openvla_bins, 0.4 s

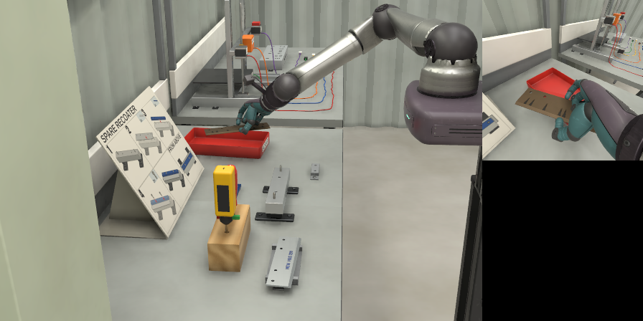R -8 -96 1887, -51 81 28, -18 -42 89, 29, tips 17 18 107, 16 79 109, 6 46 63, -10 43 56, -22 42 51. Base. Camera 752, -3 -92 -39

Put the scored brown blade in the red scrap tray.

111 132 185 130 177 148 37 128 128 128 128 128 128 128 128 128 128 128 128 128 128 128 128 128 128
